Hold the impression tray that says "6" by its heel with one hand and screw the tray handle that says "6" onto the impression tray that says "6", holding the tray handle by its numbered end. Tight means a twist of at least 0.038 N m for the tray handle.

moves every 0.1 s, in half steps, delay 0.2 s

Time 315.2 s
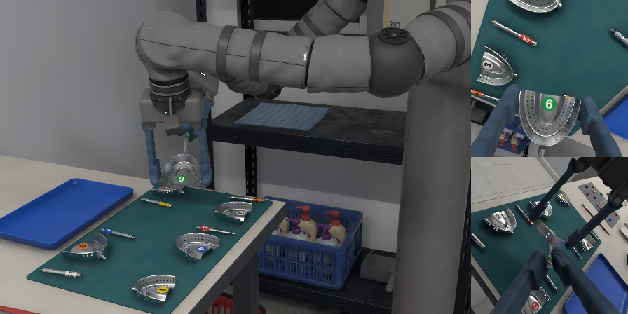C521 R473587514494550414424442472006e517593633 L471600490502597523400500507073e552544460

R500500500490582359500
R500500500490582359500 L500500500
R500500500491578367500
R500500500494558404500
R500500500498532444500
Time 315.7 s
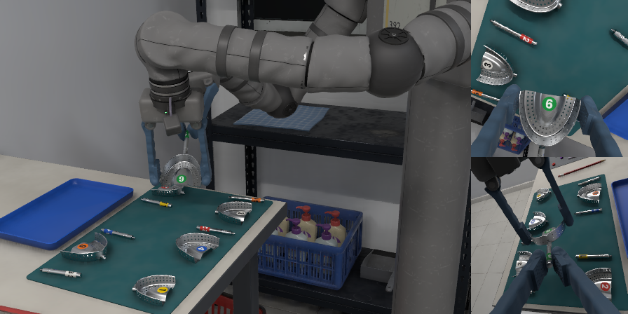C521 R473587514494550414409533526006e526602619 L471600490502597523400500507073e552544460

hold
R500500500499504493500
hold
hold
hold
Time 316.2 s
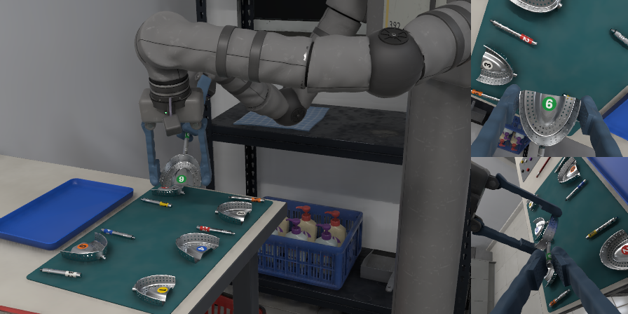C521 R473587514494551414440567544006e529604613 L471600490502597523400500507073e552544460

R500500500500500500510
hold
hold
hold
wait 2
R500500500501486523500
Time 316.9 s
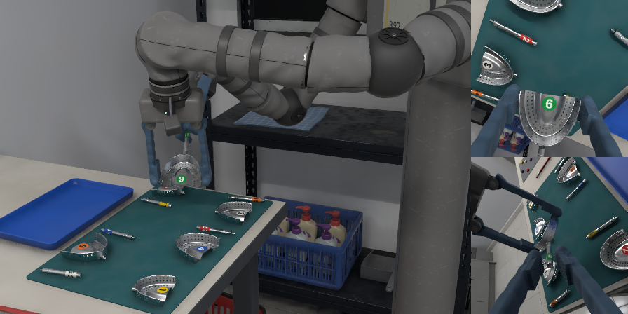C521 R473587514494551414440567544016e529604613 L471600490502597523400500507073e552544460

R500500500505462564500
R500500500507440603500
R500498500508426626500
R500498500510420636500
R500500500511418639500e458464566
R502500501511418639500
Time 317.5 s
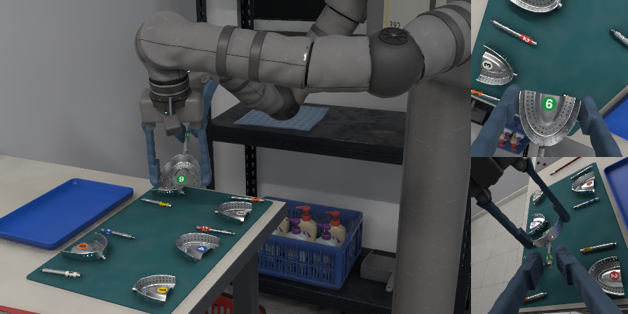C521 R473587514493551414409532526016e525601620 L471600490502597523400500507073e552544460

R502500501509418638500
R501500503509418638500
R499500502508418640500
R499500502510418641500
R500500500510418641500
